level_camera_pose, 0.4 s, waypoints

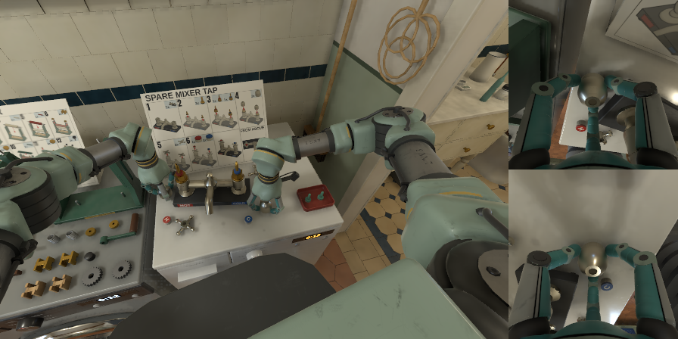R 39 615 378, 0 100 0, -18 0 -98, 42, tips 0 -29 146, 25 15 146, -25 14 147. L -314 615 435, 0 100 0, 47 0 88, 41, tips 0 28 147, 25 -15 147, -24 -14 147. Base. Head -22 49. Camera 1484, 0 75 66, 100 0 0
R510654345500600500482500402042t500500500i500500500m500500500 L422654359500600500547500588041t500500500i500500500m500500500 B500500500 E500500

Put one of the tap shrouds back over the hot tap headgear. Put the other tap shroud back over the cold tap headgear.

R510654345500600500482500402023t500514495i483489492m518489492 L422654359500600500547500588023t500490495i486508493m516509493
